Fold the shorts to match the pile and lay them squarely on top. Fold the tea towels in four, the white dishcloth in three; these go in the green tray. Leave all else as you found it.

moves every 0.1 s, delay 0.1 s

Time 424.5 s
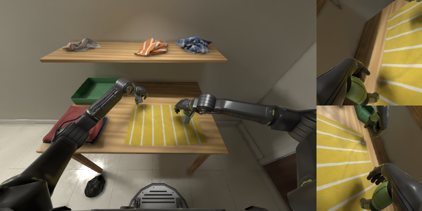C546 R536623353515597517429499570050t515514624i521579625m504579626r488579622l473582610e613562293 L473623388483597519427500432033t515486625i515420625m506456575r490460566l479461560e420590303 E500546

R486500474503486499500 L515500493504512502500
R486501476503487499500 L515501493504512502500
R486501477503487498500 L515501493504511501500
R486502477503487499500 L515501494504511501500
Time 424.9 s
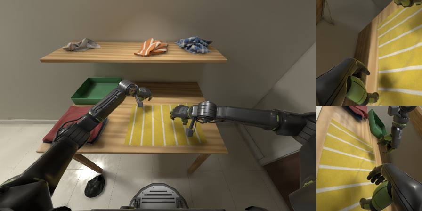C546 R530623343514596525416498554050t515514624i521579625m504579626r488579622l473582610e614563292 L480623386484595528415501447033t515486625i515420625m506456575r490460566l479461560e420591303 E500546

R487502478503487499500 L515502494504511501500
R488502479502487499500 L515501495504510501500
R488502479503488499500 L514502495504510501500
R489503480503489499500 L513503495503510501500
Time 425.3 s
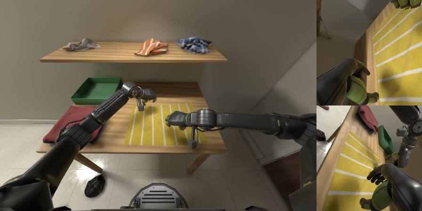C546 R524624334510595531407498536050t515514624i521579625m504579626r488579622l473582610e614564292 L487624384487592536408502461033t515486625i515420625m506456575r490460566l479461560e422592303 E500546

R488503481502489499500e497498504 L513503495503509502500
R489503483503489499500e496496505 L514502496503509501500
R490503484503489499500e495493506 L513502496503509501500
R490503484502490499500e495492507 L512503496504509501500
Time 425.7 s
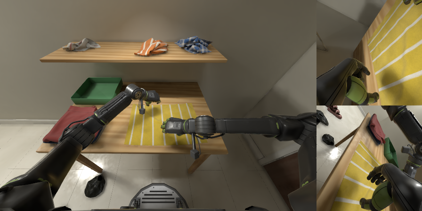C546 R519626326505593537402498519050t515514624i521579625m504579626r488579622l473582610e612562294 L493626383491590542403502475033t515486625i515420625m506456575r490460566l479461560e424592304 E500546

R490503485502491499500e493490509 L512503497504508501500
R490504486502491499500e493494508 L512504497503508501500
R491504486502490499500e492496507 L512504497502508501500
R491504486502490499500e492494508 L512504498503508501500
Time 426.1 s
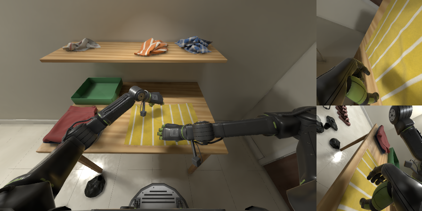C546 R515628320501592540400499504050t515514624i521579625m504579626r488579622l473582610e610560297 L499628382495588547401501488033t515486625i515420625m506456575r490460566l479461560e427593304 E500546

R493503489502493499500e492493508 L510503498503506501500
R496501494 L505500498501503500500
R499500498500499500500
R500499499
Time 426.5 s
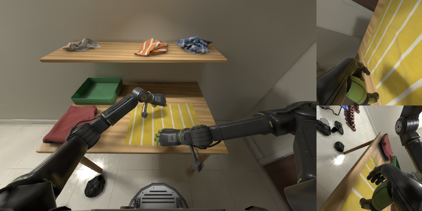C546 R512629317498591542400500496050t515514624i521579625m504579626r488579622l473582610e608558299 L503629382498587550400500495033t515486625i515420625m506456575r490460566l479461560e429593305 E500546

hold
hold
L499499500
L499499501
R499500500 L499499501
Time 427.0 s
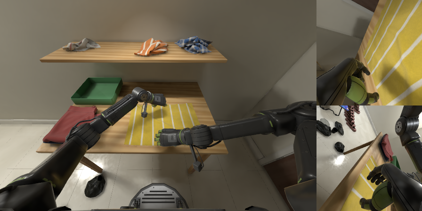C546 R512629317498591542400500495050t515514624i521579625m504579626r488579622l473582610e608558299 L503629382498587550400500495033t515486625i515420625m506456575r490460566l479461560e429593305 E500546

hold
L499499500
hold
hold
B504500500
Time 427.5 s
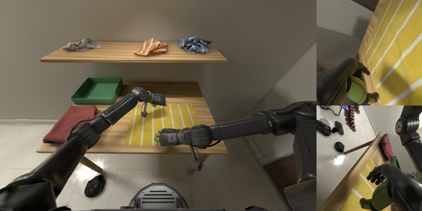C546 R512630317498591542400500495050t515514624i521579625m504579626r488579622l473582610e607558299 L502630382498587550400500495033t515486625i515420625m506456575r490460566l479461560e429593305 E500546

B514500499
B524500498
B528501498
B521501499
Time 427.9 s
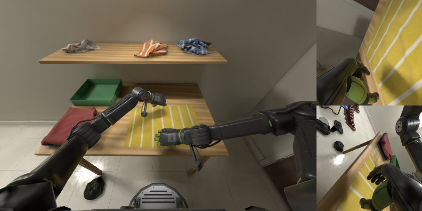C546 R512629318498591542400500495050t515514624i521579625m504579626r488579622l473582610e607558302 L502629383498587550400500495033t515486625i515420625m506456575r490460566l479461560e429593308 E500546

hold
hold
hold
L500498497
